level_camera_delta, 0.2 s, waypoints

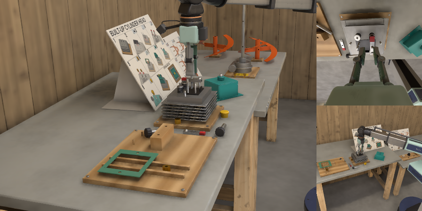R 87 307 1245, 0 100 0, 33 0 94, 22. Base. Camera 446, -1 32 95, 100 4 0

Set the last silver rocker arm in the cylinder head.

R498486451500500500497 B500500500
